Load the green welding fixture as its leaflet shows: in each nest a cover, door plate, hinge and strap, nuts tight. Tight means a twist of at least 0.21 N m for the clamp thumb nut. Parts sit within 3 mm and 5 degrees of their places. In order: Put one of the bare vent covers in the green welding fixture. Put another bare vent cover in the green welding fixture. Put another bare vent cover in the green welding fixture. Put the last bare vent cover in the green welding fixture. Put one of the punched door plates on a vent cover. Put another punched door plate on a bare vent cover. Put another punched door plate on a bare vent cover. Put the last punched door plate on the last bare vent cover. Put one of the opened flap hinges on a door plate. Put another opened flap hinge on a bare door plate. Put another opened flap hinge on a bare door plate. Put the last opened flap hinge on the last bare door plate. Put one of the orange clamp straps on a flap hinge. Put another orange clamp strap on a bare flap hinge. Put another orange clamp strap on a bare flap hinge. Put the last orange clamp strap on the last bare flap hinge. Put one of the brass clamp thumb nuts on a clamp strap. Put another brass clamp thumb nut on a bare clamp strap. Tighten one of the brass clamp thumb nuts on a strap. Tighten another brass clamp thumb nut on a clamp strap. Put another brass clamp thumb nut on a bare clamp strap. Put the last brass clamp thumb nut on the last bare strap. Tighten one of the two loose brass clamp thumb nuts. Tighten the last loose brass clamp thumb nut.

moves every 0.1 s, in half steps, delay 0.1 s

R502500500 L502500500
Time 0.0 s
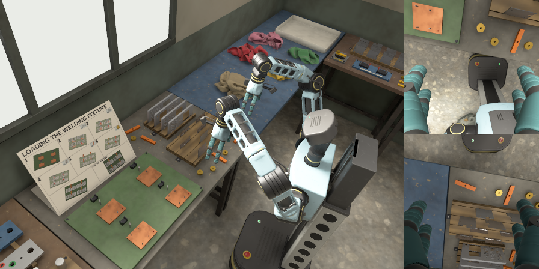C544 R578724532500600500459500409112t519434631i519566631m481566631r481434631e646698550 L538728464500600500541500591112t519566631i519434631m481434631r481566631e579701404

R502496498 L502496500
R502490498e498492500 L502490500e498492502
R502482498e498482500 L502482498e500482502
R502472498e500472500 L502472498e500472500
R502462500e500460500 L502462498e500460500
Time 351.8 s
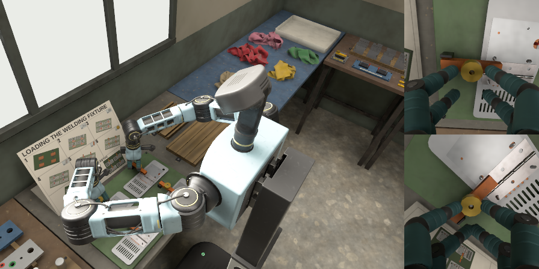C544 R451776472500600500512500401021t517481630i519518631m481505630r481495630e523707497 L421777422501600500587499450032t519524631i519476631m481476631r481524631e441691354

hold
hold
hold
hold
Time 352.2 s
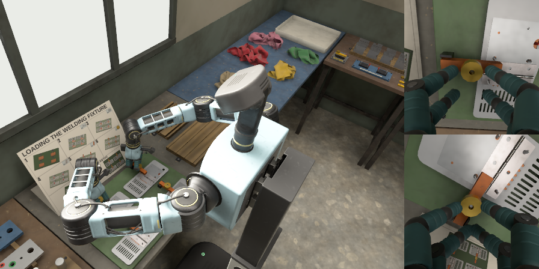C544 R451776473500600500493500400021t517481630i519518631m481505630r481495630e523708497 L421777422501600500587499450032t519524631i519476631m481476631r481524631e441691354

hold
R503498505500526500500
R503498509500550500500
R504498513500572500500
R506498513500576500500
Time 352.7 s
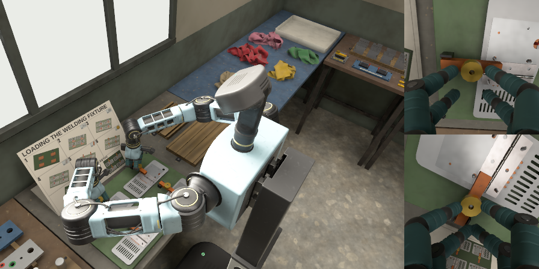C544 R451776473500600500484500401021t517481630i519518631m481505630r481495630e523708497 L421777422501600500587499450032t519524631i519476631m481476631r481524631e441691355

R511498510500560500500i499465480
Rt502521491i499465480
Ri499465480
Ri499466480
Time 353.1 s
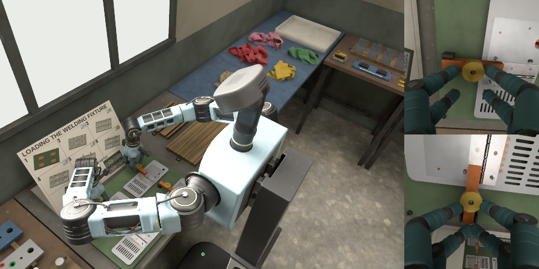C544 R450776476499600500453500412018t517483629i519517631m481505630r481495630e524708498 L421777422501600500587499450031t519524631i519477631m481476631r481524631e441691354

Ri498466480
Ri498466480
Rt501515494i499473487m500476485r500524485 Lt500506500i500492500m500494500r500506500
Rt500505498i499490497m500491496r500509496 Li500490500r500507500
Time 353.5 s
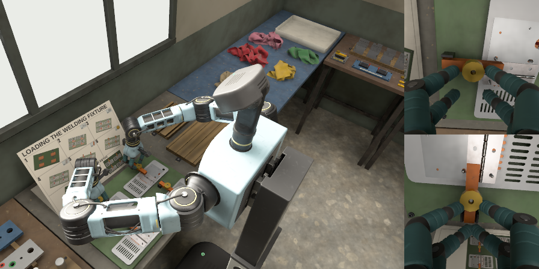C544 R450776476499600500450500413017t517483629i519517631m481505630r481495630e524708498 L421777422501600500587499450034t519526631i519475631m481475631r481525631e441691354

Rt500499500i500501500m500501500r500499500 L506496499i500490500
Rt500497500i500503500m500503500r500497500 Li500495500
R511498496t501496500i500504500m500505500r500495500 Li500500501
Rt501485500i500513499m500522500r500478500 Li500502500
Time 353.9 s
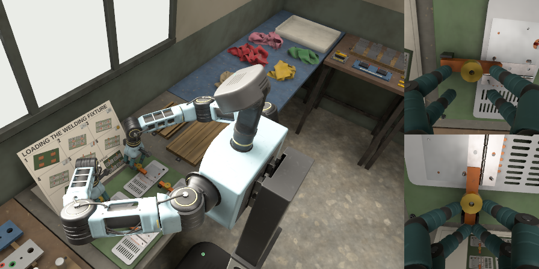C544 R452776475499600500450500413026t517479630i519521631m481508630r481492630e525709498 L422776422500600500587499450047t519530631i519467631m481470631r481530631e441691354

Rt502483501i500515499r500479501
Rt501491501i500508499m500517500r500483500
Rt501501501i500501500r500492500
R504498501m500504500
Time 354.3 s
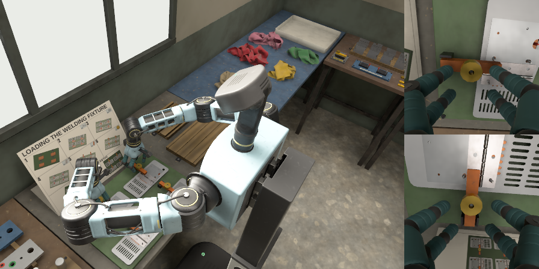C544 R452776475500600500450500413051t518466631i519533631m481528631r481472631e524709498 L421776422501600500587499450045t519530631i519469631m481470631r481530631e441691354

Rt500503500
Rr500499500
hold
R502498500
R502492500 L502498500
R504470501 L502496500
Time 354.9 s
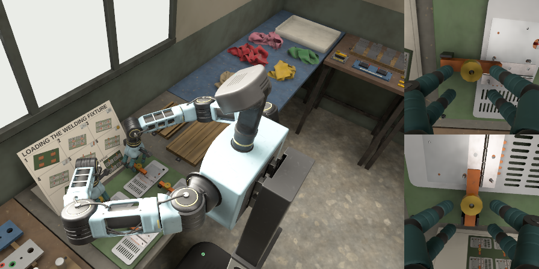C544 R452776475500600500450500413045t519469631i519531631m481530631r481470631e524708498 L421776422501600500587499450045t519530631i519469631m481470631r481530631e441691354

R508444501 L502492500
R525412510 L502476500
R550388519 L504458499
R583386534 L511432496
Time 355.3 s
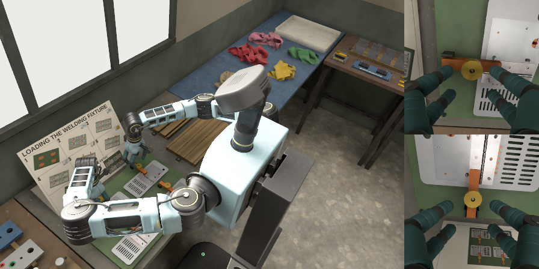C544 R453768476499600500450500413045t519469631i519531631m481530631r481470631e525706501 L421775422501600500587499450045t519530631i519469631m481470631r481530631e441691354

R616398548500500498500 L522414491
R640420558 L544404481e505456460
R653436564 L566404471
R659450565 L586412460
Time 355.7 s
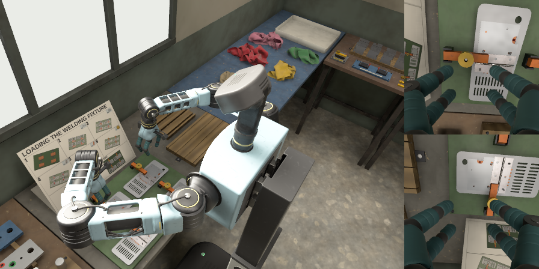C544 R469753482498600501450500413045t519469631i519531631m481530631r481470631e537701514 L425762420500600500587500450045t519530631i519469631m481470631r481530631e441686350

R663460566 L597420452
R665468566 L604430447
R665474566 L604438447
R652480560 L597448452
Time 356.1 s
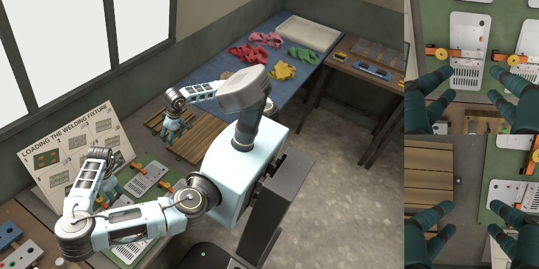C544 R494746492498600501450500413045t519469631i519531631m481530631r481470631e560698525 L439750413500600500587501450045t519530631i519469631m481470631r481530631e444681339

R633486551 L584458459
R591490536 L558474471
R554494519
L514496490
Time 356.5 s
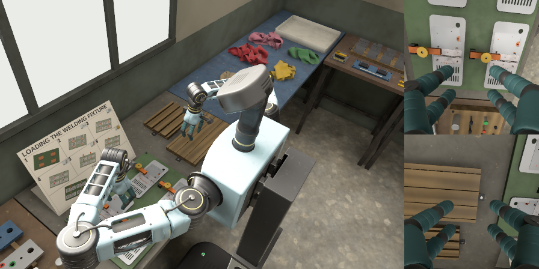C544 R513744499499600501450500413045t519469631i519531631m481530631r481470631e583693528 L451744407500600500587501450045t519530631i519469631m481470631r481530631e447680331

hold
hold
hold
hold
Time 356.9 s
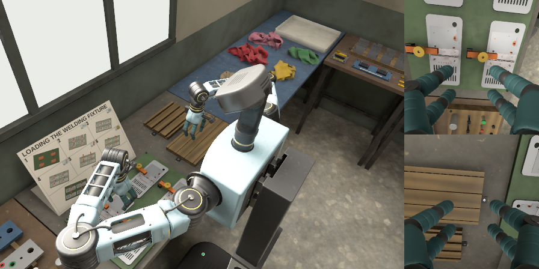C544 R514744500500600500450500413045t519469631i519531631m481530631r481470631e586692527 L451744407500600500587499450045t519530631i519469631m481470631r481530631e448680331

hold
hold
hold
hold
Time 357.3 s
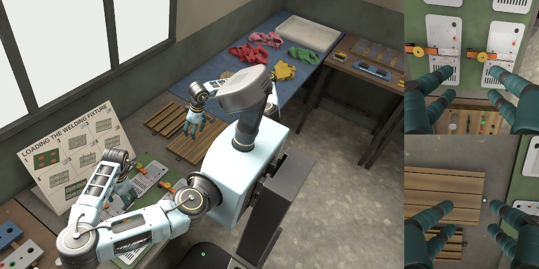C544 R514744500500600500450500413045t519469631i519531631m481530631r481470631e586692527 L451744406500600500587499450045t519530631i519469631m481470631r481530631e448680331

hold
hold
hold
hold
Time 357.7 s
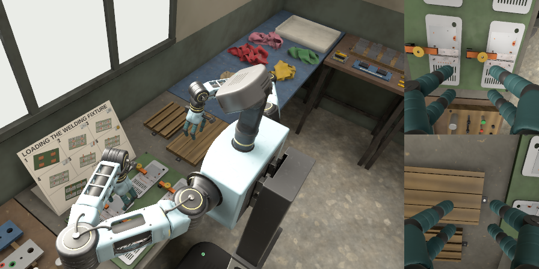C544 R514744500500600500450500413045t519469631i519531631m481530631r481470631e586692527 L451744406500600500587499450045t519530631i519469631m481470631r481530631e448680331

done
